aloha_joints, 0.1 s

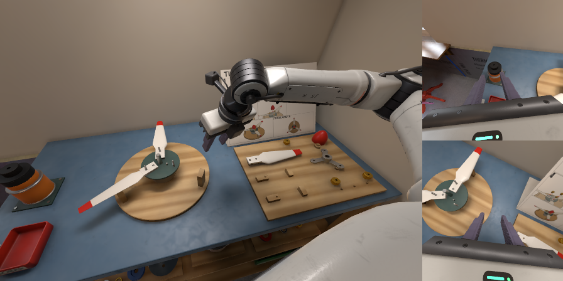R joints 91 59 -85 124 -109 83 62, 479 -229 135, 42 2 -91, 6 -100 0, 49. L joints 96 69 -85 127 -126 77 68, 542 304 225, 74 9 -67, 12 -99 0, 43. Torso joints 377. Base. Head -28 42. Camera 144 -39 492, 66 -35 -67, -47 -88 0
[1.677, 1.202, -1.479, 2.212, -2.192, 1.349, 1.182, 0.34, 1.581, 1.032, -1.480, 2.164, -1.894, 1.445, 1.082, 0.39, 0.377, 0.000, 0.000, 0.000, -0.489, 0.732]

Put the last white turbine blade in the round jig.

[1.678, 1.201, -1.479, 2.211, -2.193, 1.351, 1.182, 0.34, 1.549, 1.186, -1.469, 2.208, -1.882, 1.319, 0.847, 0.41, 0.377, 0.000, 0.000, 0.000, -0.488, 0.732]
